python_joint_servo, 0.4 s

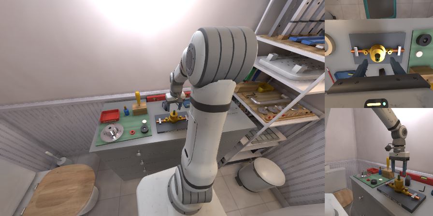R joints 12 12 119 1 50 170, 473 -89 148, 0 1 -100, 5 100 1, 65. Torso joints 510. Base. Camera 2 127 664, 68 -20 -70, -28 -96 0
arm.servo_j([0.216, 0.204, 2.078, 0.009, 0.864, 2.971])
arm.gripper.move(0.065)
torso.move(0.510)
base.move(0.000, 0.000, 0.000)

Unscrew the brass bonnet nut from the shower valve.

arm.servo_j([0.223, 0.228, 2.094, 0.001, 0.822, 2.965])
base.move(0.000, 0.000, -0.001)
